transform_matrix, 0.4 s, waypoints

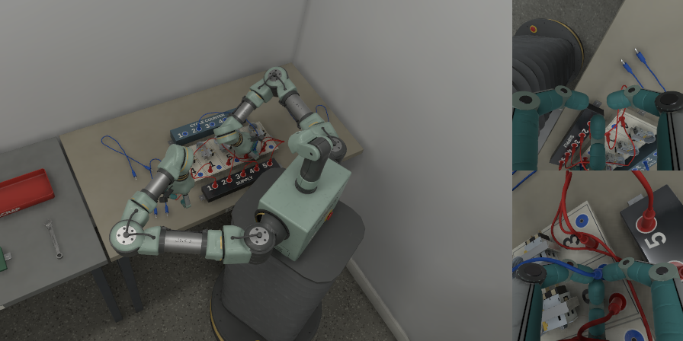R 358 -264 50, -26 -56 -78, -17 83 -54, 7, tips 0 -13 131, 13 7 133, -7 2 128. L 383 168 186, 0 0 -100, 81 58 0, 24, tips 0 20 133, 17 -10 132, -17 -10 133. Base. Camera -176 767 1540, 26 -52 -81, -81 -58 11
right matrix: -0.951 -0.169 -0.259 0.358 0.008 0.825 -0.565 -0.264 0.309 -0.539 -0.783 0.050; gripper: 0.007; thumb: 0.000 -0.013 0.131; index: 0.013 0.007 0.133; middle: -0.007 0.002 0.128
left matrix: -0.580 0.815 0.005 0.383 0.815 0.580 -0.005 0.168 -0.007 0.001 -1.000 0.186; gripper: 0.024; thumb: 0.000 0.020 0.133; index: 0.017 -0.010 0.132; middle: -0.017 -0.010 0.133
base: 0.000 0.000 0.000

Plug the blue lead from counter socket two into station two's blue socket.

right matrix: -0.986 -0.106 -0.126 0.360 -0.065 0.954 -0.291 -0.265 0.151 -0.279 -0.948 0.046; gripper: 0.000; thumb: 0.000 -0.010 0.129; index: 0.004 0.002 0.126; middle: -0.004 0.002 0.127
left matrix: -0.580 0.814 0.003 0.383 0.814 0.580 0.004 0.168 0.002 0.005 -1.000 0.186; index: 0.017 -0.010 0.133; middle: -0.018 -0.010 0.133
